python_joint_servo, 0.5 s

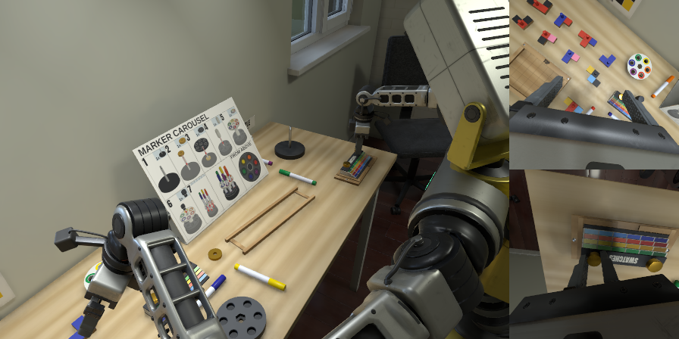R joints 78 74 -89 77 -91 78 160, 433 -509 49, 0 0 -100, -39 92 0, 24. L joints 52 70 -30 99 -122 94 44, 491 478 222, 43 25 -87, 50 -87 0, 110. Torso joints 364. Base. Camera 46 621 732, 51 -66 -56, -80 -60 -3
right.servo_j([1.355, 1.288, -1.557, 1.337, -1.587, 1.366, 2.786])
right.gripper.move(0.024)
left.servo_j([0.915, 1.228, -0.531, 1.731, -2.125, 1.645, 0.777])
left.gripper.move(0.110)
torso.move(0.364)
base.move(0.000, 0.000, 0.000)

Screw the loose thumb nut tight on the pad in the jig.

right.servo_j([1.354, 1.288, -1.556, 1.336, -1.587, 1.367, 2.791])
right.gripper.move(0.039)
